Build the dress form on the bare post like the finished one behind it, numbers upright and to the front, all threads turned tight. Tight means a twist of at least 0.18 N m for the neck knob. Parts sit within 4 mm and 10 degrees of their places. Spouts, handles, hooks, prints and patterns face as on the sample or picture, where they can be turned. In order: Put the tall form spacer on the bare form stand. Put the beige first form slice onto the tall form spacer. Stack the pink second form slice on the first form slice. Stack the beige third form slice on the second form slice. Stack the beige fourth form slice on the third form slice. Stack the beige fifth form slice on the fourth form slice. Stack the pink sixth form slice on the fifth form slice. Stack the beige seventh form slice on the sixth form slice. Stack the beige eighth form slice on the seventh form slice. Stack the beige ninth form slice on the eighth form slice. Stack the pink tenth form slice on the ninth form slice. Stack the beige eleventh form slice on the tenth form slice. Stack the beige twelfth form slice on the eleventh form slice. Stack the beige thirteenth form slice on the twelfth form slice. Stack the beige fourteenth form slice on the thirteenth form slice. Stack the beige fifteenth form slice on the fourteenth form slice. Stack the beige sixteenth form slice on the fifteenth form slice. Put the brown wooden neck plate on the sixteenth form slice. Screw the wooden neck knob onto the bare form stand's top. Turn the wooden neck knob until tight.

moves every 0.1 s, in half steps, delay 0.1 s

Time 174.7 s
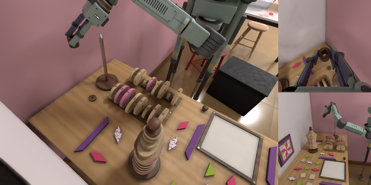C549 R448571379431568474466500594035e569570379

B437492501
B437493501
B440493500
B448494500
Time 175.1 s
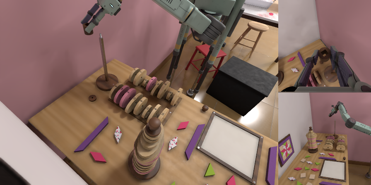C549 R456571403431567474465501594035e577570403

B459495500
B473497500
B488499500
hold
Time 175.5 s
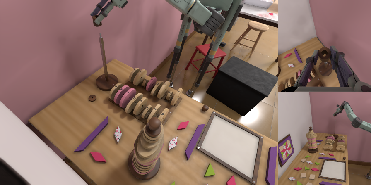C549 R461571418431567474465501594035e583570420

hold
R500500500
hold
hold
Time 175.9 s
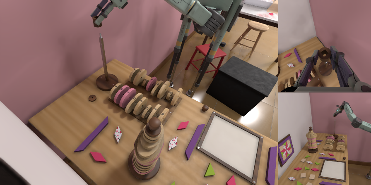C549 R461571418431567474465501594035e583570420

hold
hold
R500512503
R502522507
R502532507
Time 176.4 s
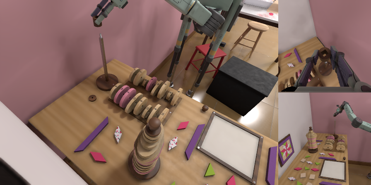C549 R461571418431567474465501594035e583570420

R502530507
R500524506
R499516504
hold
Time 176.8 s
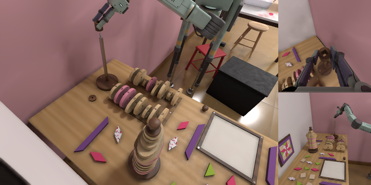C549 R461577420431567474465501594035e585573419

R500504500
hold
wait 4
R503500500
R504504498500498500500
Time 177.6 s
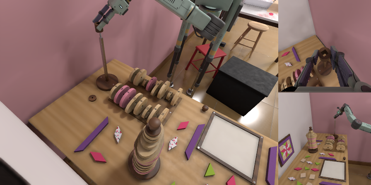C549 R461578420431567474465501594035e585574418

R503514500
R501524501
R500530500
R500532500e508510494
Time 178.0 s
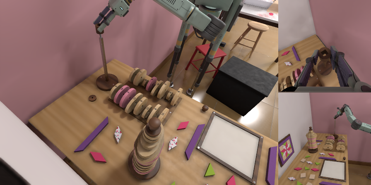C549 R462581420431567473465501593035e585575418

R500530500
R500524500
R500516500
R500510500
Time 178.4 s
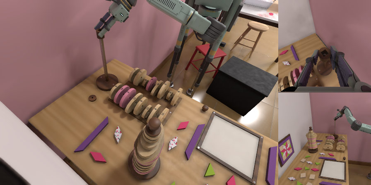C549 R462587420431567473465501594035e587577416

hold
hold
hold
R500516500
R500536500
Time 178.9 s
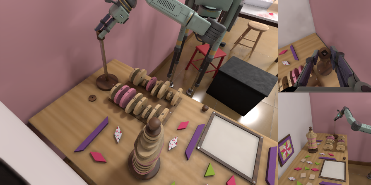C549 R462588420431567473465501594035e587578416

R501562499
R500578500
R500598500e515548484
R500610500e516548485
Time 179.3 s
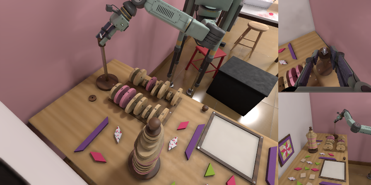C549 R462599420431567473465501594035e588584414

R501616499e512554487
R500614500e507558490
R500616500e508560491
R500616500
